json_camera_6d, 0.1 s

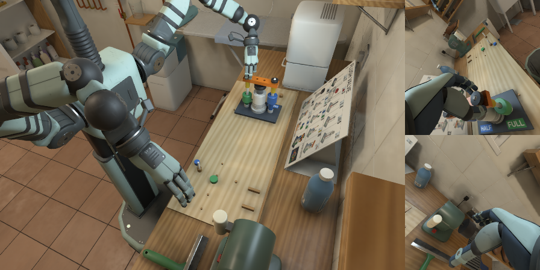R -65 102 540, 9 66 75, 82 38 -44, 81, tips 13 -10 103, 18 89 104, 3 90 105, -11 90 102. L 197 -265 1111, 9 66 75, 4 -75 66, 34, tips 13 -16 104, 20 -63 105, 5 -63 105, -9 -34 54. Base. Camera 883, -9 -66 -75
{"right": {"position": [-0.065, 0.102, 0.540], "rotation": [0.572, -0.649, 0.502, 0.815, 0.382, -0.436], "gripper": 0.081, "thumb": [0.013, -0.010, 0.103], "index": [0.018, 0.089, 0.104], "middle": [0.003, 0.090, 0.105], "ring": [-0.011, 0.090, 0.102]}, "left": {"position": [0.197, -0.265, 1.111], "rotation": [-0.996, 0.029, 0.089, 0.037, -0.753, 0.657], "gripper": 0.034, "thumb": [0.013, -0.016, 0.104], "index": [0.020, -0.063, 0.105], "middle": [0.005, -0.063, 0.105], "ring": [-0.009, -0.034, 0.054]}, "base": [0.000, 0.000, 0.000]}

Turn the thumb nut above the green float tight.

{"right": {"position": [-0.064, 0.103, 0.540], "rotation": [0.572, -0.649, 0.502, 0.815, 0.382, -0.436], "gripper": 0.081, "thumb": [0.013, -0.010, 0.103], "index": [0.018, 0.089, 0.104], "middle": [0.003, 0.090, 0.105], "ring": [-0.011, 0.090, 0.102]}, "left": {"position": [0.198, -0.265, 1.110], "rotation": [-0.896, 0.383, -0.226, -0.435, -0.650, 0.624], "gripper": 0.034, "thumb": [0.013, -0.016, 0.104], "index": [0.020, -0.063, 0.105], "middle": [0.005, -0.062, 0.105], "ring": [-0.008, -0.034, 0.055]}, "base": [0.000, 0.000, 0.001]}
